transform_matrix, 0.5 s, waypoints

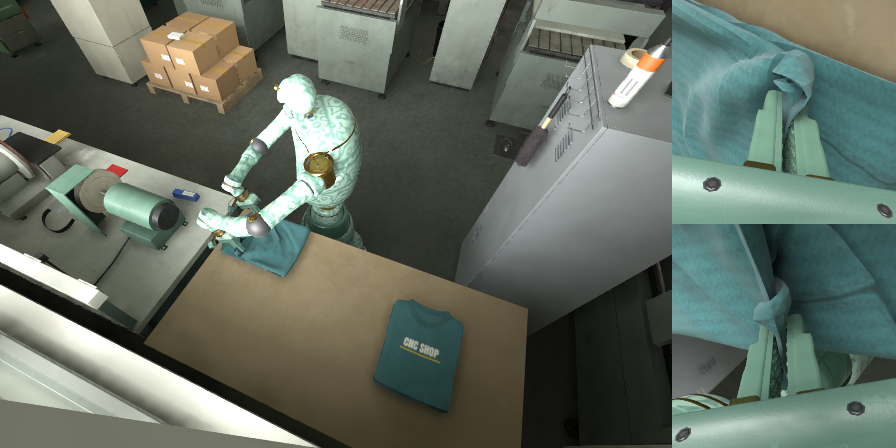R 358 126 50, -45 31 -84, 68 -48 -55, 7. L 458 301 48, -46 31 -83, 69 -47 -55, 5. Base. Camera 219 1113 1283, -14 -57 -81, -98 21 2
right matrix: 0.572 0.685 -0.452 0.358 0.820 -0.479 0.313 0.126 -0.002 -0.549 -0.836 0.050; gripper: 0.007
left matrix: 0.563 0.686 -0.462 0.458 0.827 -0.473 0.305 0.301 -0.009 -0.553 -0.833 0.048; gripper: 0.005
base: 0.000 0.000 0.000

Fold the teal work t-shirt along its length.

right matrix: 0.572 0.668 -0.476 0.368 0.820 -0.468 0.328 0.118 -0.004 -0.578 -0.816 0.042; gripper: 0.008
left matrix: 0.562 0.669 -0.486 0.471 0.827 -0.458 0.325 0.294 -0.005 -0.585 -0.811 0.040; gripper: 0.004
